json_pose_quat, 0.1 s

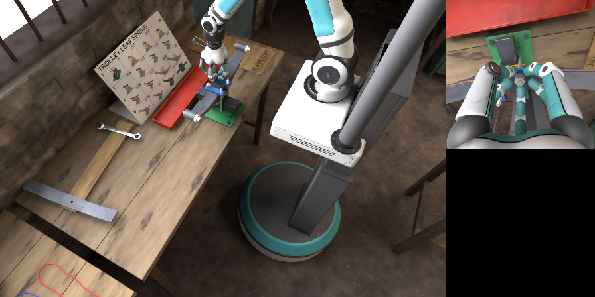R 496 -17 1021, 0 0 -100, -89 -45 0, 30, tips 0 -23 147, 22 -7 146, 14 19 147, -13 19 147, -22 -8 146. Base. Camera 30 793 1923, 25 -47 -85, -88 -47 0
{"arm": {"position": [0.496, -0.017, 1.021], "rotation": [0.001, 0.853, -0.522, 0.000], "gripper": 0.030, "thumb": [0.000, -0.023, 0.147], "index": [0.022, -0.007, 0.146], "middle": [0.014, 0.019, 0.147], "ring": [-0.013, 0.019, 0.147], "little": [-0.022, -0.008, 0.146]}, "base": [0.000, 0.000, 0.000]}

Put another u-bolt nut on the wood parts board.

{"arm": {"position": [0.496, -0.018, 1.021], "rotation": [0.001, 0.854, -0.520, 0.000], "gripper": 0.025, "thumb": [0.000, -0.019, 0.147], "index": [0.019, -0.006, 0.146], "middle": [0.011, 0.016, 0.147], "ring": [-0.011, 0.016, 0.147], "little": [-0.020, -0.006, 0.146]}}
